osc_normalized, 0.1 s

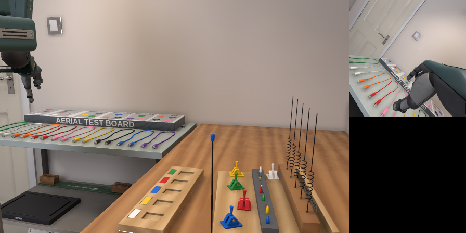R 398 200 201, 38 26 -89, 82 35 45, 45, tips 15 4 125, 15 84 126, 6 43 74. Base. Camera -522 -756 342, 90 40 -19, 40 -92 -1

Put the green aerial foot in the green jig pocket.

[0.070, -0.128, -0.010, 0.015, 0.027, -0.111, 0.34, 0.000, 0.020, -0.001, 0.000, -0.023, 0.000, 0.000, 0.000, 0.000, 0.000, 0.000, 0.000]
